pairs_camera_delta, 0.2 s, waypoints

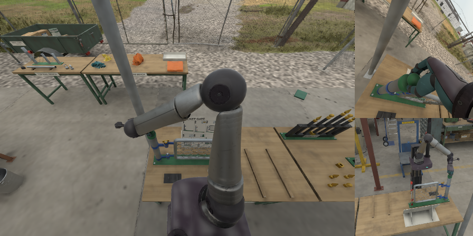R -155 77 700, 5 62 79, 16 -78 60, 22, tips 15 21 125, 24 57 126, 7 58 126, -10 43 56, -22 41 51. Base. Head 0 50. Camera 1814, 0 -64 -77

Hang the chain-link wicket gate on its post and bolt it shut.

position x=+0 y=+4 z=+7 rotation rx=+0.6 ry=+0.7 rz=-0.7 grip=-15 thumb thumb_x=+2 thumb_y=+23 thumb_z=-6 index index_x=-3 index_y=-13 index_z=-5 middle middle_x=-1 middle_y=-10 middle_z=-4 ring ring_x=+0 ring_y=+0 ring_z=+0 little little_x=+0 little_y=+0 little_z=+0 | base forward=+0 left=+0 turn_left=+0.0 | head pan=+0.1 tilt=+0.1
